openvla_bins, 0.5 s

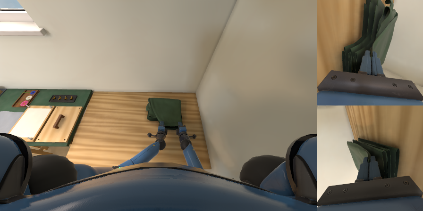R 178 155 931, -2 -49 87, 2 87 49, 6. L 28 150 933, 8 -49 87, 4 -87 -49, 6. Base. Head 0 57. Camera 1755, 0 -54 -84

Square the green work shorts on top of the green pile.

129 129 128 128 128 128 9 128 133 125 128 128 128 10 128 128 128 128 128
